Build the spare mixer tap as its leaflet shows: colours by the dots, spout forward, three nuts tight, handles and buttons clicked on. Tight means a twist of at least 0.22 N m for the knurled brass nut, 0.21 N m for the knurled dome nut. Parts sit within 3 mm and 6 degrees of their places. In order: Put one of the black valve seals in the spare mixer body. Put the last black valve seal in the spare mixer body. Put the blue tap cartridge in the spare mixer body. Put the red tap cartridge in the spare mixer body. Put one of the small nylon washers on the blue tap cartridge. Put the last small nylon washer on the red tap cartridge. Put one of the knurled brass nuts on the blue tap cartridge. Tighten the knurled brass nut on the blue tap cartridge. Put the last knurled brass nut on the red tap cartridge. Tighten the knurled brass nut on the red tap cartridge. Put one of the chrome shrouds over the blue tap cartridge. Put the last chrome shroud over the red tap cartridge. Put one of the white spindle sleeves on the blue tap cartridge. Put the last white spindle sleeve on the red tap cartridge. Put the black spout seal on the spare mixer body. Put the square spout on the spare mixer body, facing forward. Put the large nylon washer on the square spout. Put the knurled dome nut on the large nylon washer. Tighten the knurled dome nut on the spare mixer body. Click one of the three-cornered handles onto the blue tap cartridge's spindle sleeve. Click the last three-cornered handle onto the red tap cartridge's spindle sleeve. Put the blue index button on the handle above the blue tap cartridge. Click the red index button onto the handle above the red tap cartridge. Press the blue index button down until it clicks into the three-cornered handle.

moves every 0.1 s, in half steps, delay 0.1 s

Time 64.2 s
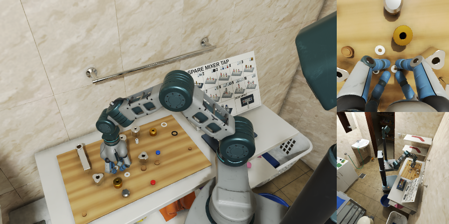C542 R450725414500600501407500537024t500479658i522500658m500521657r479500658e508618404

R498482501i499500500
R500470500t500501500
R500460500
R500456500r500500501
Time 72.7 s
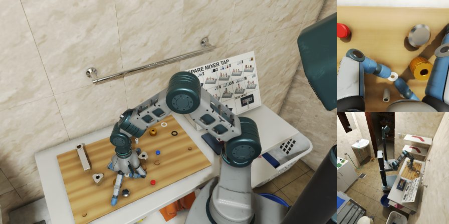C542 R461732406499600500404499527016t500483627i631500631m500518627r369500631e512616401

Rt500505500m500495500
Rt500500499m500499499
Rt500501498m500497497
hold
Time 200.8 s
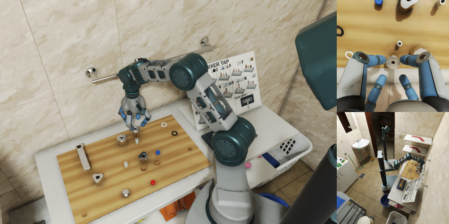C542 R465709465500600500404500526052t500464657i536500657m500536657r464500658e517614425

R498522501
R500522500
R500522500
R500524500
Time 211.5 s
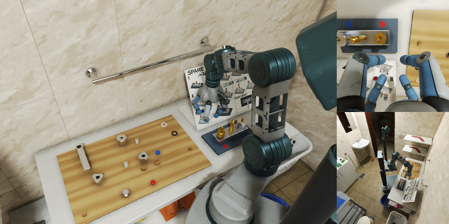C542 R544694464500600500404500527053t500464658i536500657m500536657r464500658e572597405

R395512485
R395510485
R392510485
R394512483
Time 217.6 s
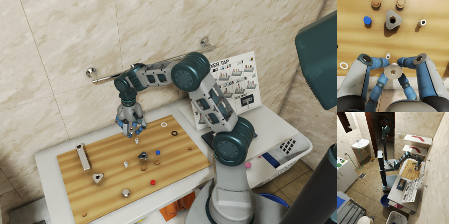C542 R465707451500600501404499526036t500474657i528500657m500529657r472500657e518610418

R607480504
R607480504
R608480505
R606480507
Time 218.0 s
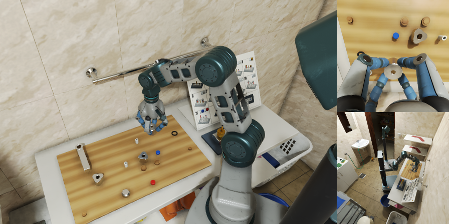C542 R488703452499600501403499526036t500474657i528500657m500529657r472500657e536603414

R606480507e580486477
R607480504
R608480503
R605480505
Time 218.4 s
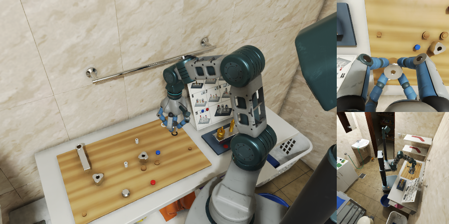C542 R511699453499600501403499526036t500474657i528500657m500529657r472500657e553599409

R606482507499502498500
R606482507
R608480505
R607480504
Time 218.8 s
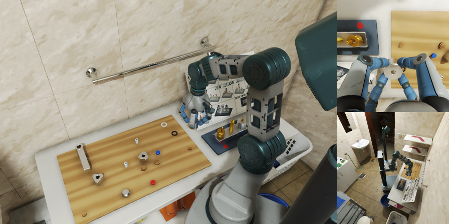C542 R534695454499600500404499527036t500474657i528500657m500529657r472500657e567596402

R602482505
R595484505
R584492506
R568502505
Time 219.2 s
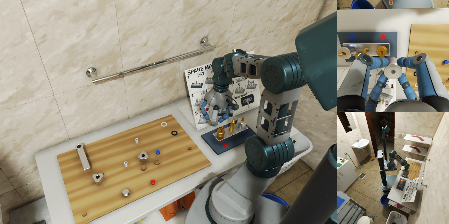C542 R555692455500600500404500527036t500474657i528500657m500529657r472500657e577595395

R544514503
R523520501
R510514500
hold
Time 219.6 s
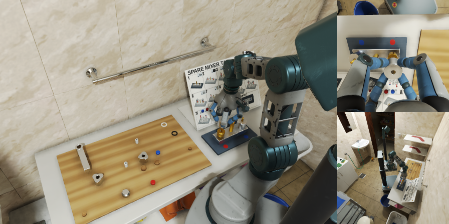C542 R563695455500600500404500527036t500474657i528500657m500529657r472500657e580595394

hold
R499500498
hold
R497504500t500514495i479501490m499477490r523501490
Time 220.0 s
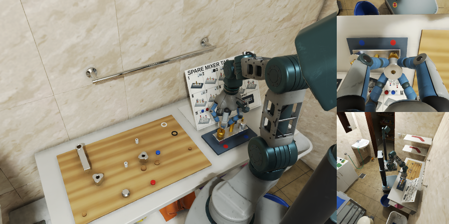C542 R564695455500600500404500527036t500474657i528500657m500529657r472500657e580595395

R497510500
R497512500
R500510500
R500508500
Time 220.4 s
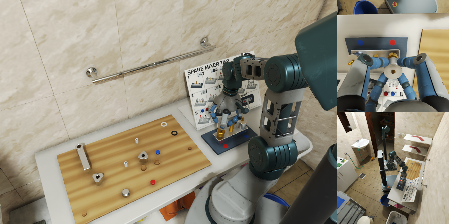C542 R563697455500600500404500527036t500474657i528500657m500529657r472500657e580595396

R500510500
R500520500
R500530500
R500536500
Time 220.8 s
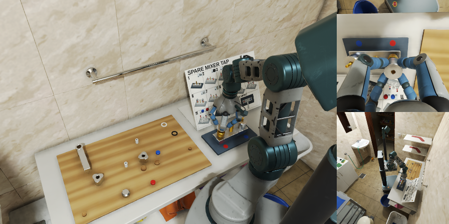C542 R563701455500600500404500527036t500474657i528500657m500529657r472500657e579595397

R500536500
R500536500e501510519
R500534500
R500526500
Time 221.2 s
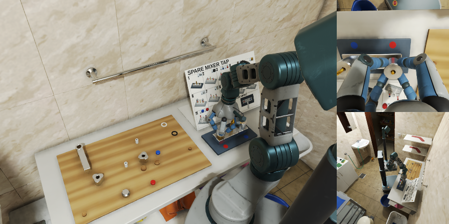C542 R563709455500600500404500527036t500473657i528500657m500529657r472500657e579597402

R499516498
Rt500514493i479501490m499478489r523501489
R500502500
hold
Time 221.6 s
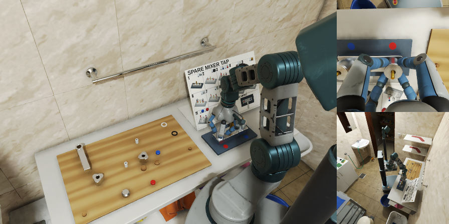C542 R563712455500600500404500527036t500474657i528500657m500529657r472500657e578598404

Rt500514494i479501490m499478490r523501489
R500502500t500511496i484501493m499483493r517501493
Rt500504499i494500498m500494498r506500498
Rt500499500i501500500m500501500r499500500
Rt500497500i503500500m500503500r497500500
Rt500495500i505500500m500505500r495500500
Rt500492500i507500500m500507500r493500500
Rt500494500i505500500m500504500
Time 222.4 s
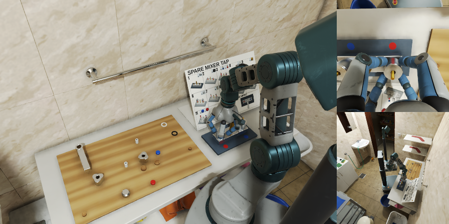C542 R563712455500600500404500527045t500469657i532500657m500533657r468500658e578598404

Rr497500500
hold
R500492500
R500482500
R500470500
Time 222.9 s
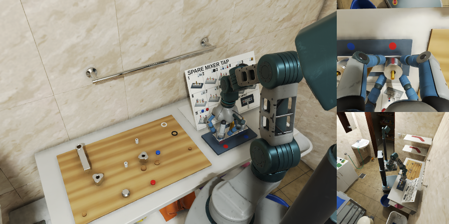C542 R563711455500600500404500527053t500464657i536500657m500536657r464500658e578598404

R497462500
R486460495
R469466488
R443480480
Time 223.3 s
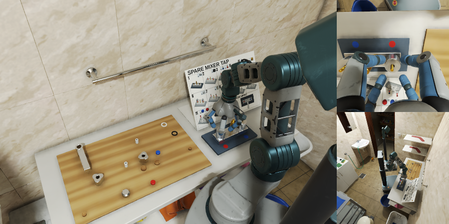C542 R562704455500600500404500527053t500464657i536500657m500536657r464500658e579596399

R422494471
R408502466
R401506463
R399508467
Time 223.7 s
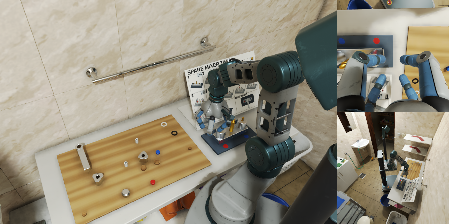C542 R547702449500600500404500527053t500464657i536500657m500536657r464500658e575595397

R398510473
R395508482
R396508489
R396508497
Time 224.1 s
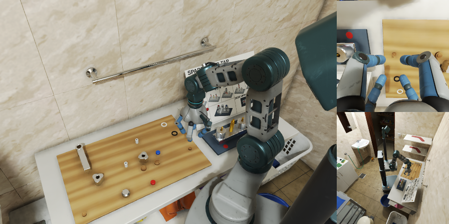C542 R525703444500600500404500527053t500464657i536500657m500536657r464500658e565595401

R395508502
R394506508e429520532
R395506512e431526531
R397506515e425526530
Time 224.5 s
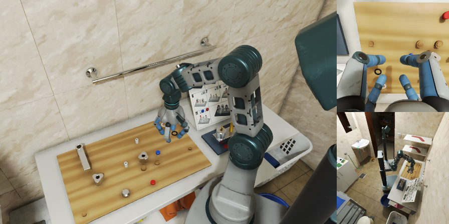C542 R503705444501600500404501527053t500464657i536500657m500536657r464500658e549598408

R397508521
R399508521
R407508518
R423512514
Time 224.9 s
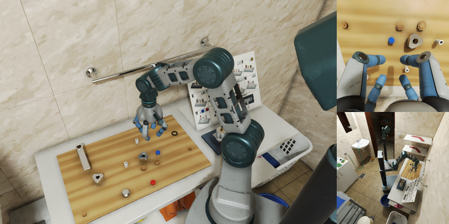C542 R481707448501600499404501527053t500464657i536500657m500536657r464500658e532604414

R439518512
R463524507
R481524504
R491516501
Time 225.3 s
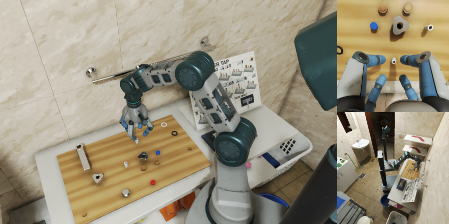C542 R468710450501600500404501527053t500464657i536500657m500536657r464500658e521609418

R498506501
hold
hold
hold
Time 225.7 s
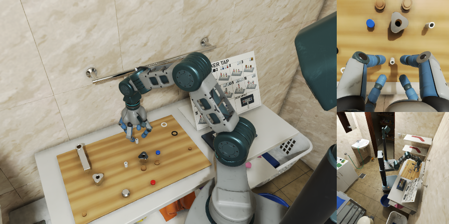C542 R467712451500600500404500527053t500464657i536500657m500536657r464500658e520610419

hold
R500508500t500511500i489500500m500489500r513500499
R500516500500498500500t500512500
R500522500t500511500i489500500m500489500r511500500
R500522500t500504498i495500498m500494498r506500498
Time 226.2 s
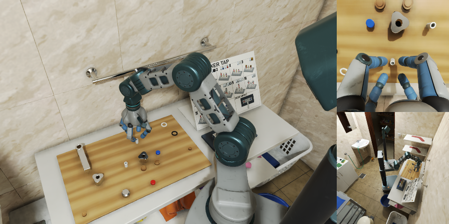C542 R467714451500600500404500526038t500472657i529500657m500529657r472500657e519611419

R502522499t500513494i481500491m500481491r519500491
R500524500t500503499i496500499m500496499r505500498
R500524500t500509497i486500494m500486494r514500494
R500524500t500514493i479500488m500479488r521500488
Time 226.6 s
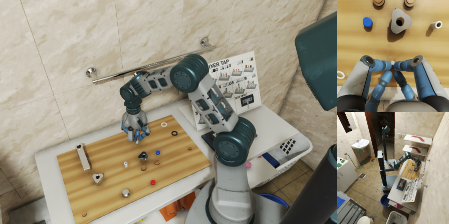C542 R467719451500600500403500526013t500483654i515500652m500515653r486500652e517613420

R500520500t500498501i502500502m500502502r498500502
R502516499t500490505i513500507m500512506r486500507
R502516499
Ri511500505m500507503r486500506
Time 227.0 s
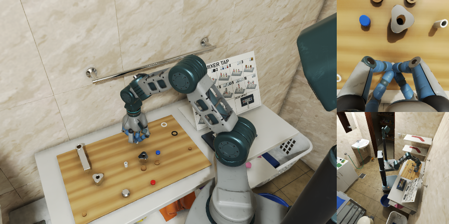C542 R467722451500600500403500526014t500483655i514500653m500516654r488500652e516614421

R500502500i504500502r495500502
Ri501500500
Rt500505501i494500500m500496501r505500500
Rt500505500m500496500
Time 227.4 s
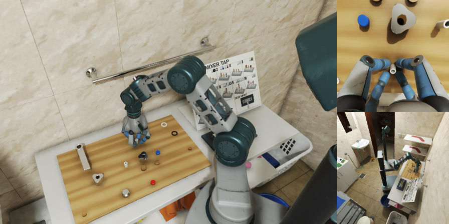C542 R467724451500600500403500526025t500478657i523500658m500522657r476500658e516615421

Rt500505500i494500500m500495500r506500500
Rt500506500i494500500m500495500r506500500
Rt500505500i494500500m500495500r506500500
Rt500506500i494500500m500495500r506500500
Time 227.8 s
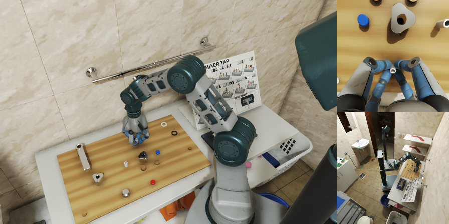C542 R467724451500600500403500526014t500484658i516500658m500517658r483500658e516615421

R500498500t500502499i498500499m500498499r502500499
R500494500t500505497i493500496m500494496r506500496
R500488500t500507495i489500493m500489493r511500493
R500480500t500509495i487500492m500487493r513500493
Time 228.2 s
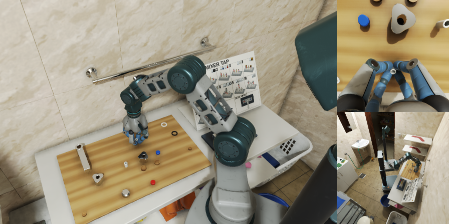C542 R467723451500600500403500526010t500487658i514500658m500516658r485500658e516614421

R500476500t500508496i487500493
R500474500
R500472500i488500494
R500472500e514494495
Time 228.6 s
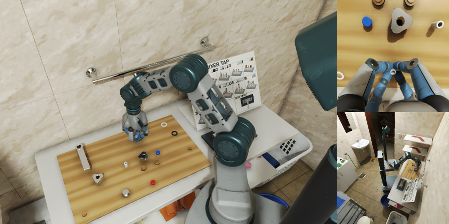C542 R467718451500600500403500526009t500487657i513500657m500515657r486500657e518612420

R500474500
R502484499
hold
hold
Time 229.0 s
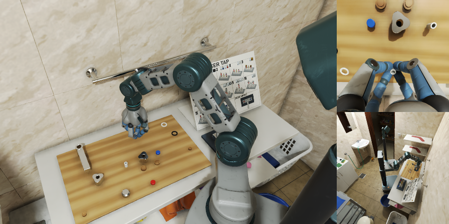C542 R467713451500600500403500526009t500487657i513500657m500515657r486500657e520611419

hold
R520496503
R540492508
R567486513
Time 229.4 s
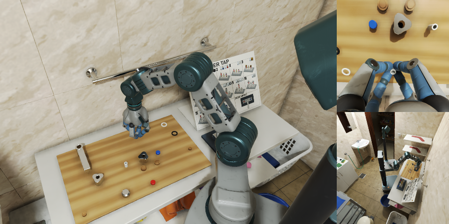C542 R470713451500600500403500526009t500487657i513500657m500515657r486500657e521610419

R582482514
R596480517
R603478516
R606478517
